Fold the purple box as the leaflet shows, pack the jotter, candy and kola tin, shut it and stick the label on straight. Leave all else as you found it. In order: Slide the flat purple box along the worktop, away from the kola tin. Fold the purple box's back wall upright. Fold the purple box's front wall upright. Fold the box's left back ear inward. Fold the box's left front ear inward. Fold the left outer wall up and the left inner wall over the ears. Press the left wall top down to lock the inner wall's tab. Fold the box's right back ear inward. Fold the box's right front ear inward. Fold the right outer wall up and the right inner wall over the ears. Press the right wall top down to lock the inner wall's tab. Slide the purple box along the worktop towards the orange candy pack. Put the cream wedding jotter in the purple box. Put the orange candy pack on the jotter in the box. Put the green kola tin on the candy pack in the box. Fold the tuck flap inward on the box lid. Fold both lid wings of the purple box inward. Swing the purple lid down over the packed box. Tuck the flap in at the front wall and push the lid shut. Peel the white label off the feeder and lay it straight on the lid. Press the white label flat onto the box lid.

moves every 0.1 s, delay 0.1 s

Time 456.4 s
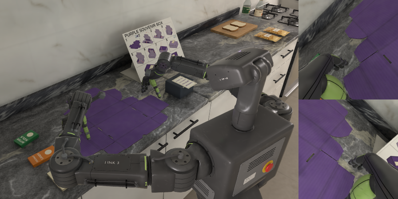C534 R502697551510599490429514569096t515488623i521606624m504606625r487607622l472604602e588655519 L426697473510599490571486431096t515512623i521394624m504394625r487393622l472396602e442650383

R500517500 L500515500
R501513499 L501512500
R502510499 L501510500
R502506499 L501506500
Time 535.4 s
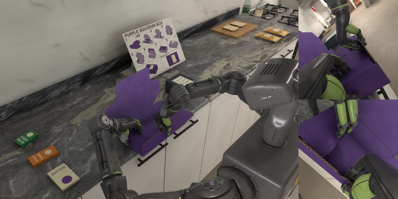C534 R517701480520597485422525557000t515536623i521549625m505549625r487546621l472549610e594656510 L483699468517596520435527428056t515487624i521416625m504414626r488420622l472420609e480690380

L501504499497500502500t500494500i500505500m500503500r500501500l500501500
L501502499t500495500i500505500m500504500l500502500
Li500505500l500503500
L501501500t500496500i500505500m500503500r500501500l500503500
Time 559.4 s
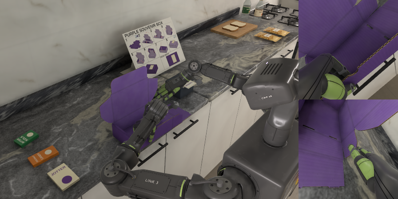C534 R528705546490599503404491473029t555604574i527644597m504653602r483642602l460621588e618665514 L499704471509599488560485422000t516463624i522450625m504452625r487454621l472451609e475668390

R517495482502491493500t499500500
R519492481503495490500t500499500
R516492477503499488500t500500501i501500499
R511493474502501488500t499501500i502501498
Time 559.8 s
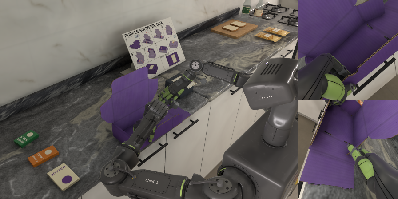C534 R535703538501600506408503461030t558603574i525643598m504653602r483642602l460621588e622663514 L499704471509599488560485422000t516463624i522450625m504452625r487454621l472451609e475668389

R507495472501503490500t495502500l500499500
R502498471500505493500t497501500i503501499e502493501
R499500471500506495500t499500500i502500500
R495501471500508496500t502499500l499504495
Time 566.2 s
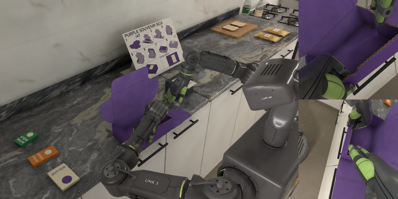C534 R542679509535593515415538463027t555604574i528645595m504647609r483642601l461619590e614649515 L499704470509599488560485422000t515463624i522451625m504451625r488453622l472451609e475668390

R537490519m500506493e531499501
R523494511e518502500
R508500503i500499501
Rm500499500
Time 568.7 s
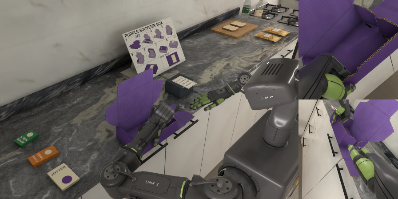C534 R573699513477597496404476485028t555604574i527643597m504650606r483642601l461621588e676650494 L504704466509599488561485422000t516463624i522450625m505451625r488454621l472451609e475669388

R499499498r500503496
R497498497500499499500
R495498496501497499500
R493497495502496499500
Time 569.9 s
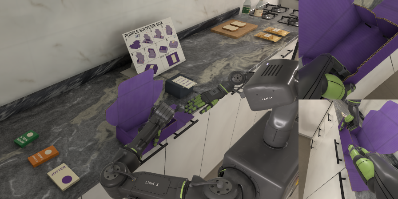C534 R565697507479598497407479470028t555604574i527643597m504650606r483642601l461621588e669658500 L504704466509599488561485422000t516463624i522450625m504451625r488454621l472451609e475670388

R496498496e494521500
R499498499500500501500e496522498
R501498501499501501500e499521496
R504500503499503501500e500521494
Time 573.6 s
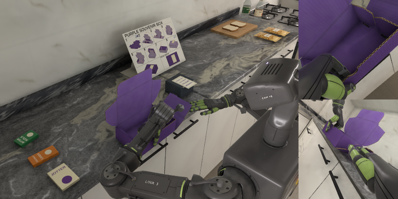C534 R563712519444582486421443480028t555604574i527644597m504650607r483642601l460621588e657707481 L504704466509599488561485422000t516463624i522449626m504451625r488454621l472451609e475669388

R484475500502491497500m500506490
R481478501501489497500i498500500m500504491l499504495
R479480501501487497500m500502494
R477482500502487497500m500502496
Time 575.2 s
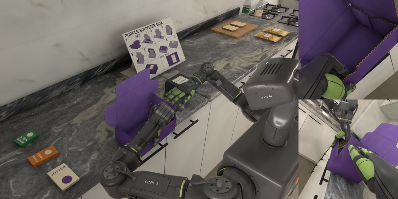C534 R538693516467590473431457442030t555604574i527644597m504655599r483642601l460621588e621690505 L504704466509599488561485422000t516462624i521449626m504451626r489454621l472451609e475669388

Rt519482512i498490511m500494507
Rt522453530i496478520m500483514r501495504l501500500
Rt500425544i495469522m500465521r503479515l505496504
Rt457410540i496477515m500462518r504474517l508491508
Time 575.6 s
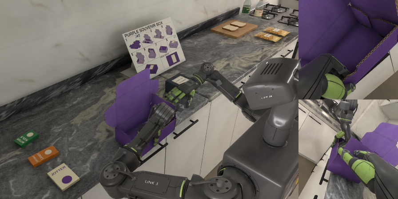C534 R538693516467590473431457442046t576575593i524629612m504643611r483638605l462618591e621691505 L504704466509599488561485422000t516463624i521449626m504451626r489454621l472451609e475669388

Rt446429522i498485508m500472510r503476513l509489509
Rt455459505i499492504m500484504l506492506
Rt478481497i500494502r501491503l503495504
Rt490492497m500497500
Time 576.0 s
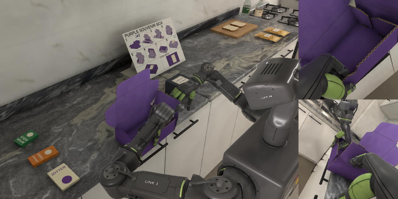C534 R538693516467590473431457442096t522493625i521607624m504607625r487612621l471606601e621691505 L504704466509599488561485422000t516463624i521449626m504451626r489454621l472451609e475669388

hold
Rm500501500
Rt499499500i500505499m500502500
hold
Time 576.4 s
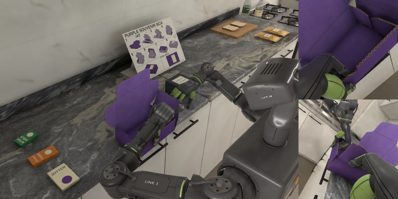C534 R538693516467590473431457442096t516488623i521601626m504605625r487608622l472604602e621691505 L504704466509599488561485422000t516463624i521449626m504451626r489454621l472451609e475669388

hold
Rm499502499
R496496498499499501500t500511501i500486501m500490499r500489500l500493504 L500501498499500499500
R489489496497498504500t500512502i500484502m500489500r500487500l500492504 L499501499498500498500
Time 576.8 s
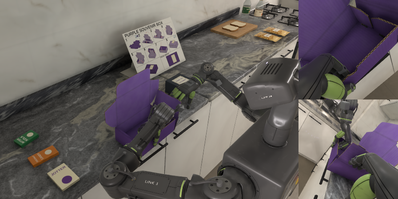C534 R538693516467590473431457442096t515488623i521605624m504606625r487607622l472604602e621691505 L504704466509599488561485422000t516463624i521449626m504451626r489454621l472451609e475669388

R484484494495497506500t500514501i500486500m500488500 L499501499497501497500t500471486m500504498r500501499
R482483493494496507500t500512500i500496500m500488500r500490499l501492503 L499500500497501496500
R482485493495497506500i500496500m500495500r500490500l501491503 L499501500497500496500
R483488492495498506500t500504500i500497500m500495500r500496500 L499501499497500497500
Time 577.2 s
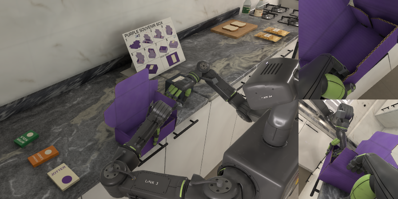C534 R531687514461585464438447442068t515505625i521589625m504588625r487591622l472593607e615690505 L504704466513598484560480423000t516463624i521449626m504451625r488455620l472451609e475669389

R484492490495498505500t500502500m500499500r500497500 L499501499
R486496489496499504500t500509500i500495500m500497500
R487497488497500504500t501517499i500491500m500496500
R488499488497500503500t500499500i500501500m500501500
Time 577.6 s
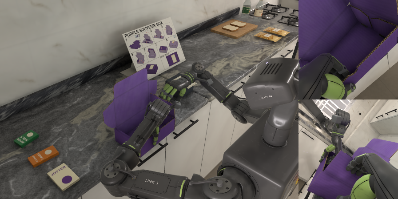C534 R524684510456579458443439445057t515512625i521583625m504585625r488586622l473588609e609691503 L504704466515597483560477423000t516463624i521449625m504451625r488455620l472451609e475669390

R487501488498500502500i500505500m500502500
R487503488499500501500i500509500
R487504487500499501500i500508500
R487505488i500508500
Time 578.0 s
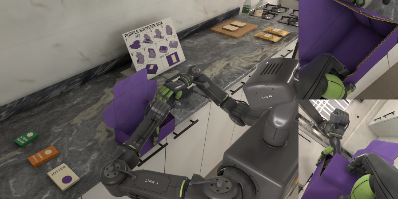C534 R519685506454577455445436447060t515509625i521583625m504585625r488586622l473588609e606693501 L504704466515597483560477423000t516463624i521449625m504451625r488455620l472451609e475669390

R488506489501499499500
R490506491503499497500
R491506493506499495500i500501500
R493506494508499493500i500497500
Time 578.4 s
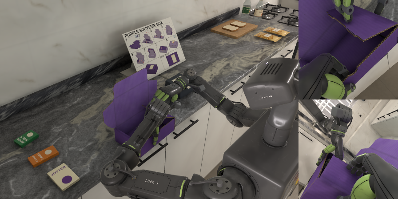C534 R514687502456579457445439444063t515509625i521589625m504585625r488586622l473588609e602694500 L504704466515597483560477423000t516463624i521449625m504451625r488455620l472451609e475669390

R494506495509498491500i500496500
R495506496510498490500
R495507497510498491500
R496508499509497492500m499501501
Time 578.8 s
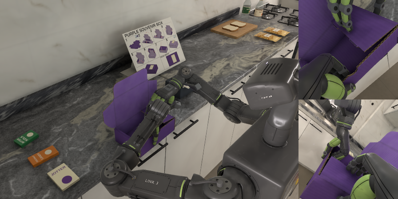C534 R512691501468589467439454435062t515508625i521586625m504585625r488586622l473588609e599689501 L504704466515597483560477423000t516463624i521449625m504451625r488455620l472451609e475669390

R497507500507497493500
R498503500504498496500
R500501499
hold
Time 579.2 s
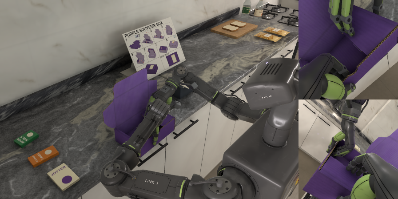C534 R511693502477593473439464430063t515508625i521585625m504586626r488586622l473588609e595685502 L504704466515597483560477423000t516463624i521449625m504451625r488455620l472451609e475669390

hold
Rm501499500
R500500499501500499500t500505500i500495500m501495500r500495500l500495500
R500503499503500498500
R501506499505500497500i500495500m500495500r500495500l500496500e501496503
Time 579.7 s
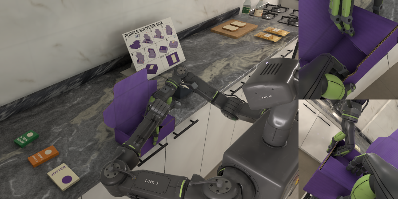C534 R511694502477594474438465430061t515509625i521585625m504586626r488585622l473586609e595685502 L504704466515597483560477423000t516463624i521449625m504451625r488455620l472451609e475669390

R501507499505500496500t499500500i500499500m500499500r500495500l500496500
R501508500504500496500t500507500i500497500m500498499
R501508500504500496500
R501507500504500497500t500507500i500496500m500497500r500498500l500498500
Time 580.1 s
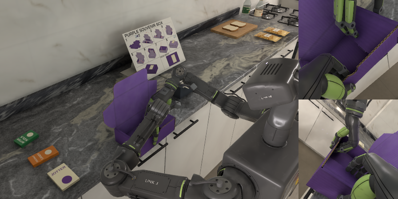C534 R512697502482596480437473427055t515512625i521581625m504583625r488578622l473580609e596684503 L504704466515597483560477423000t516463624i521449625m504451625r488455620l472451609e475669390

R501505500503500498500t500505499i500494500m500497500r500497500l500497500
Rt500505499m500497500r500496500l500497500
R500502499t500505499i500494499m500496499r500496500l500497500
Rt500505500m500497500l500497500
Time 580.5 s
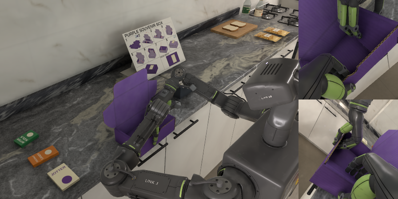C534 R512699503485597483436477427046t515518624i521578625m504579625r488575622l473577609e596684503 L504704466515597483560477423000t516463624i521449625m504451625r488455620l472451609e475669390

Rt500505500i500495500m500497500r500499500
Rt500506500r500499500l500498500
Ri500496500 Lt499471486m501505498r499500500
Rt500505499
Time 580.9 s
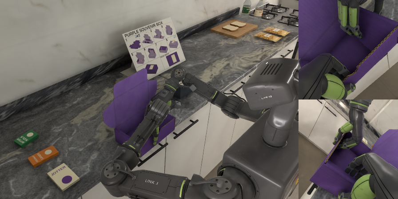C534 R512699503485597483436478426043t515518624i521576626m504577625r488574622l473574609e596684503 L504704466515597483560477423000t516463624i521449625m504451625r488455620l472451609e475669390

Rt500503499i500498499
R500500499501500499500t501508499i500495499r500498500 Lm500503498r501501500
R501502499502500498500t501510499i500494499m500498500
R501503500503500497500t501511498i500492499m500497499l500499500
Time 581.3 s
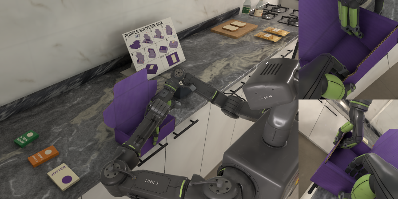C534 R512699503486598484436479426041t515519624i521575625m504576625r488573622l473573609e596684503 L504704466515597483560477423000t516463624i521449625m504451625r488455620l472451609e475669390

R502504500504500497500t501511498i500492499m500496499r500498499l500498500
R501504500503500498500t501511498i500491499m500496499r500497499
R501503500502500498500t501511499i500491499l500498500
R501502500t501511498i499491498m500496500r500499500l500498500
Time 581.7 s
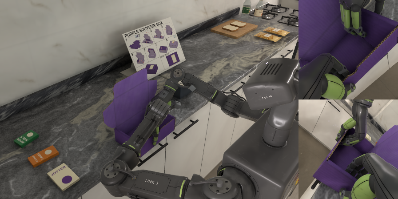C534 R513701504490599489435485426031t515526623i521571625m504572624r488570621l473572609e595683503 L504704466515597483560477423000t516463624i521449625m504451625r488455621l472451609e475669390

R502502500t501511498i499491498m500496500r500499500l500497500
R502501500500500500500t501512497i499490498m500496500l500497500
R501500500t501512497i500490498m500496499r500499500l500497500
R501499499t501512497i500490498m500496500r500499500l500497500
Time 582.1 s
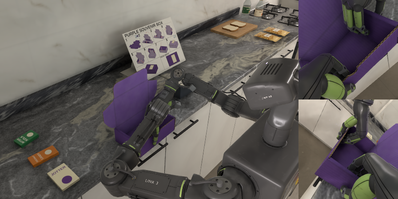C534 R514702505491599490435486426020t515531622i520566624m504568624r488569621l472568609e596683504 L504704466515597483560477423000t516463624i521449625m504451625r488455621l472451609e475669390

R501498499t501513496i500489497m500496499r500499500
R501498500t502515496i500488497m500496499r500499500l500498500
R501498500t502516495i500487496m500495498r500498500l500498500
R501497500t502517495i499486496m500494499
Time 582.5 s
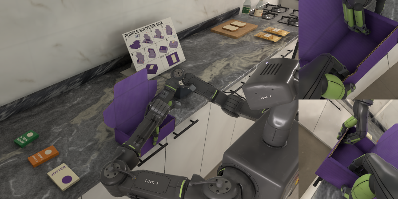C534 R514701505491599490435486426018t515533622i521566625m504567624r488568621l472566609e596683504 L504704466515597483560477423000t516463624i521449625m504451625r488455621l472451609e475669390

Rt502518494i499484495m500493498r500498500l500498500
Rt502519494i499483495m500492498r500498500
Rt502520492i500482494m501491497l500498500
Rt502522492i500481494r500497500
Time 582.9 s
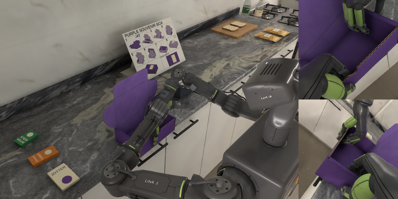C534 R514701505491599490435486425017t515533623i521566625m504566625r488566621l472564609e596683504 L504704466515597483560477423000t516463624i521449625m504451625r488455621l472451609e475669390

Lr500502499
Rm500491497l501498500
Rr500497499
hold
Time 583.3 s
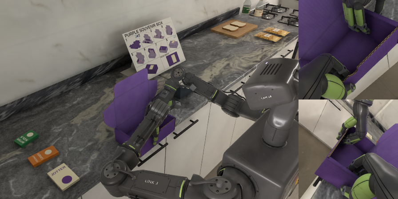C534 R514701505491599490435486425017t516533623i522565625m504565625r488565621l473563610e596683504 L504704466515597483560477423000t516463624i521449625m504451625r488455620l472451609e475669390

hold
hold
hold
hold
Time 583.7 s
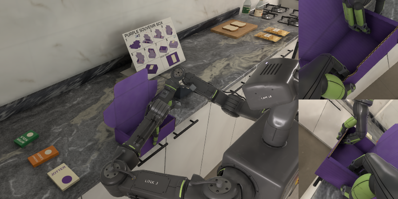C534 R514701505491599490435486425015t516533623i522563625m504564625r487564621l473562610e596683504 L504704466515597483560477423000t516463624i521449625m504451625r488455620l472451609e475669390

Rt502523491i498482494m500491497l500498499
hold
hold
Rt502524491r500498500
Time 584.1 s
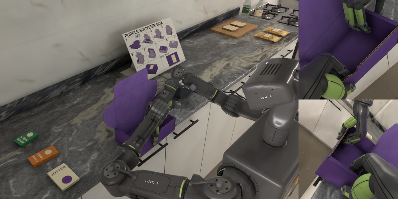C534 R515701505491599490435486425012t515534623i520561625m504561624r488563620l473561609e596683504 L504704466515597483560477423000t516463624i521449625m504451625r488455620l472451609e475669390

hold
R500498499
hold
hold
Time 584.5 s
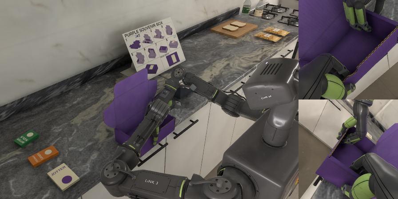C534 R515701505491599490435486425009t515536623i520560625m504560624r488561621l473560609e596683504 L504704466515597483560477423000t516463624i521449625m504451625r488455620l472451609e475669390

hold
Lt500471486m500503499r501503499
hold
Rm500494497r500499500l499499500
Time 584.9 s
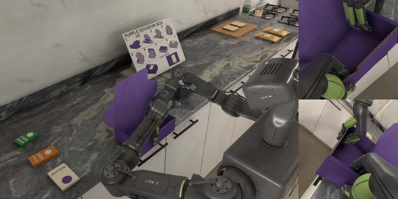C534 R515701505491599490435486425008t515536623i520559625m504560624r488561621l473560609e596683504 L504704466515597483560477423000t516463624i521449625m504451625r488455620l472451609e475669390

hold
hold
Rt503522491i500486494m501493497r500499500l500499500
hold
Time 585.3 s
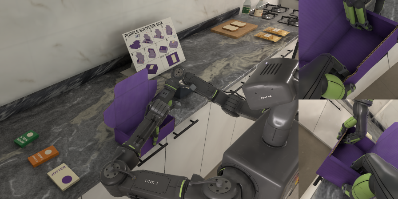C534 R515701506491599490435486426005t515537623i520557624m504558623r488560621l472560609e596683504 L503704466515597483560477423000t516463624i521450625m504451625r489456620l472451609e475669389

hold
Ri499488495m500495498r500499500l501498500
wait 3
Rr500498500l500498500
hold
hold
R500500498t502517494i501490497m500496499l501497499 Lt499484494i499511495m500502499r500501499
R500501498t502514495i501492497m500497499 Lt500501500i500501500m500501500r500501500
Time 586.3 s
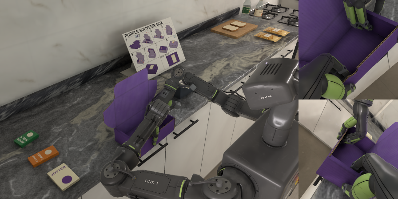C534 R515701505491599490435486425004t515537623i520556624m504557623r487558621l472559609e596682504 L503704466515597483560477423000t516463624i521450625m504451625r489456620l472451609e475669389

R500501498t501512496i500493498m500498499 Lt500502500i500498500m500498500r500498500l500498500
Rt501511497i499494498 L501498499t500504500i500493501m500495500r500496500l500495500
Rt501510497i499495498l501498500 L501484499t499509500i500488500m500488501r499480503l500489500
Ri500495498m500499500 L500467500t499521500i500476499m500474500r499471502l500474500
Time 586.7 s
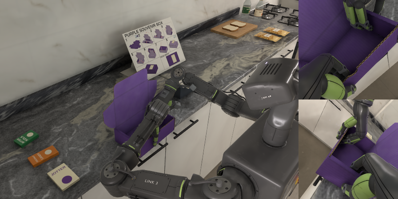C534 R515701505491599490435486425005t515537623i521556624m504557623r487558621l472558609e596683504 L503704466515597482559477423003t516466624i522447626m504450625r489454620l472449609e475669390

L502461502t500525500i499472499m500470500r500468501l500469500
Rt501509497 L506463505501498501500t500516500i499480500m500479500e503479513
L515472512503495503500i499490500m500489500r500488499l501489499e507477519
Ri500495498 L523481519505492505500l501496499e511473524
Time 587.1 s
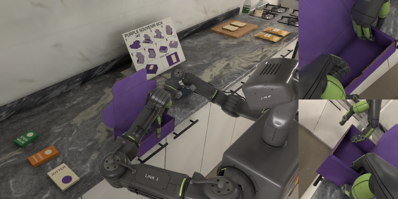C534 R514701505491599490435486425005t515537623i521557624m504558624r487558621l472558610e596683504 L504690468515597483560477424056t515490624i521418626m504419626r488420622l472417610e476661393

R499500500 L528487523505491506500e515474527
R498500501 L529489525506491506500e520471529
R497500502 L529492526505492505500e524470530
R497500503 L527497527504494504500e527478530
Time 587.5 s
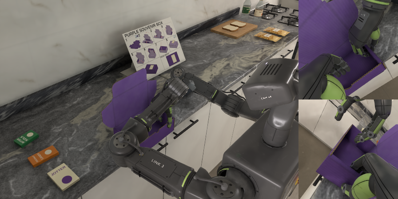C534 R514701506491599490435486425005t516537623i521557624m504558624r487558621l472558610e595683504 L515684478508599492571488430060t515491624i521416626m504416626r488415622l473413609e482649405

R496500503 L524501530e528490529
R496500502 L521506529501499501500e526495524
L513503518e517496515
Le506498505
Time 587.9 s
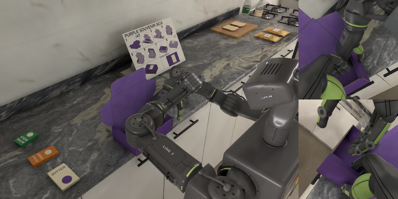C534 R513701507491599490435486425005t516537623i521558624m504558624r487558621l472557609e594681504 L526685490505600495575493434060t515491624i521416626m504416626r488415622l473413609e494643416

hold
R500499498t499508498m500497499l500498499
Lm500499499
hold
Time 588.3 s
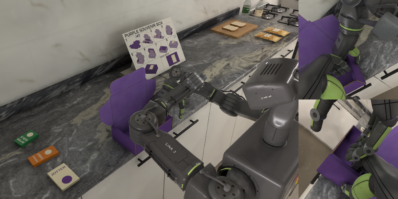C534 R513701507491599490435486425005t516537623i521558624m504558624r487558621l472557609e594681504 L527685492505600495575493434060t515491624i521416626m504416626r488415622l473413609e495642418

Rm500498499l501499500 L500501498500501500500
L498505496500503500500m501498500
L497508495500503500500
L497508495500503499500m501498500
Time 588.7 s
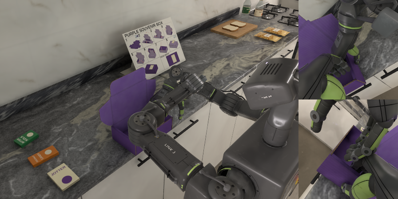C534 R513701507491599489435486426005t516537623i521558624m504558624r487558621l473557609e594681504 L526686491504600496574494433060t515491624i521416626m504417625r488415622l473413609e494643417

L498507497
L499506498
L500506500m500497501
L500507500
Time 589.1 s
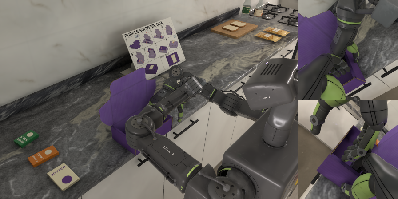C534 R513701507491599489435486426005t516537623i521558624m504558624r487558621l473557609e593681504 L526688490504600497572495431060t515491624i521416625m504416625r488415622l473413609e492645416

L500509499i501500500
L499511499
L499512499497501499500i501499500
L500512499
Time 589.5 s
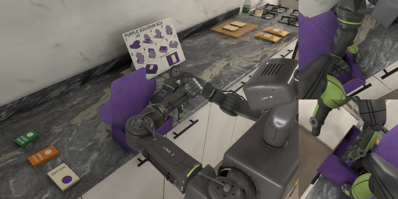C534 R513701507491599489434486426005t516537623i521558624m504558624r487558621l473557609e593681504 L526689491503600498573497431059t515491624i521417625m504416626r488415622l473413609e492645415

L500512499i501498501m501498499
hold
hold
Li501497501
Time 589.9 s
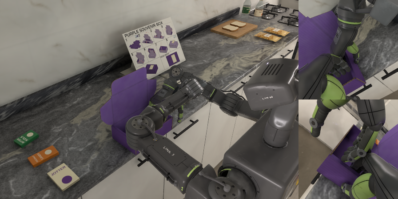C534 R513702507491599489434486426005t515537623i521558625m504558624r487558621l473557609e593681504 L526689491502600499573498431059t515491624i521417625m504417625r488415622l473413609e492645416

Lm501496500
Rt500504499i500497499m500498499 L500512498i501496501
Rt500501500i500499500m500499500l500501500 L500513498
Rt500498500i500502500m500502500r500502500l500502500 L500514499i501496501
